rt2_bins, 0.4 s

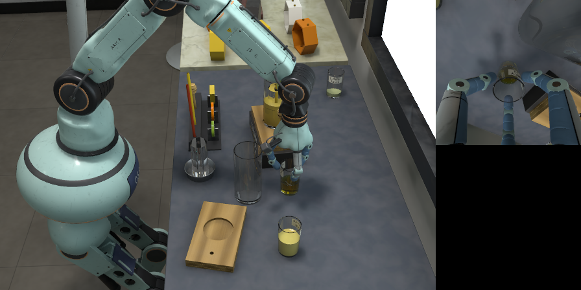R 486 -153 80, -1 1 -100, -14 99 1, 50, tips 0 -31 147, 29 17 147, -29 17 147. Base. Camera 306 -1176 997, 0 78 -63, 100 -3 -4

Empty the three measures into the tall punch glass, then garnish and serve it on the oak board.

0 128 128 126 128 128 128 201 128 139 124 114 120 122 142 119 122 128 128 128
